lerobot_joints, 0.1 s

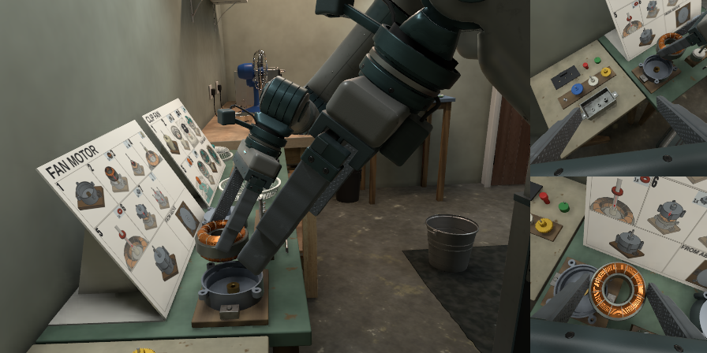R joints 35 25 -63 114 -164 93 64, 579 -85 98, 50 2 -87, 4 -100 0, 98. L joints 14 27 -6 135 -134 103 -2, 521 216 235, 45 -36 -82, -63 -78 0, 128. Torso joints 911. Base. Camera 603 570 403, -16 -94 -30, -98 18 -5
{"right_j1.pos": 35.3, "right_j2.pos": 25.1, "right_j3.pos": -63.0, "right_j4.pos": 114.2, "right_j5.pos": -163.9, "right_j6.pos": 92.6, "right_j7.pos": 63.7, "right_grip.pos": 76, "left_j1.pos": 13.7, "left_j2.pos": 27.2, "left_j3.pos": -6.0, "left_j4.pos": 135.3, "left_j5.pos": -133.8, "left_j6.pos": 103.2, "left_j7.pos": -2.4, "left_grip.pos": 100, "t1.pos": 911.2, "forward.pos": 0.0, "left.pos": 0.0, "turn_left.pos": 0.0}

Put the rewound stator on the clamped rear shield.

{"right_j1.pos": 39.1, "right_j2.pos": 19.6, "right_j3.pos": -69.5, "right_j4.pos": 111.4, "right_j5.pos": -164.6, "right_j6.pos": 94.4, "right_j7.pos": 69.5, "right_grip.pos": 66, "left_j1.pos": 13.6, "left_j2.pos": 27.1, "left_j3.pos": -5.9, "left_j4.pos": 135.4, "left_j5.pos": -133.8, "left_j6.pos": 103.1, "left_j7.pos": -2.4, "left_grip.pos": 100, "t1.pos": 911.5, "forward.pos": 0.0, "left.pos": 0.2, "turn_left.pos": 0.0}
